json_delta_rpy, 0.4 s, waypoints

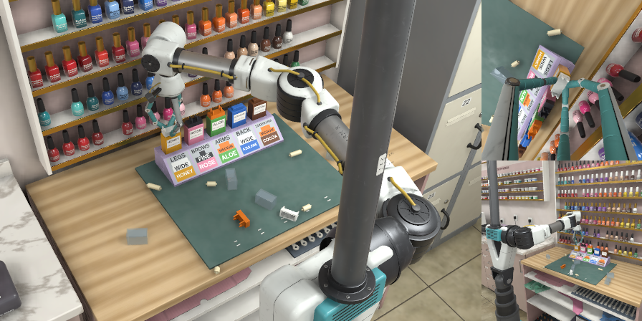R 775 -132 131, 4 1 -100, 100 -8 3, 13, tips 0 -16 195, 4 11 194, -3 11 194. Base. Camera -329 477 1192, 58 -45 -68, -59 -81 4

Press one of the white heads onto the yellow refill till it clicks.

{"arm": {"position": {"x": 1.5, "y": -0.8, "z": -0.7}, "rotation": {"roll": -0.2, "pitch": 0.6, "yaw": 0.0}, "grip": 0.26, "thumb": {"thumb_x": 0.0, "thumb_y": 34.9, "thumb_z": -14.0}, "index": {"index_x": -33.6, "index_y": -27.9, "index_z": -22.2}, "middle": {"middle_x": 32.4, "middle_y": -27.9, "middle_z": -21.4}}, "base": {"forward": -0.3, "left": 0.0, "turn_left": 0.0}}
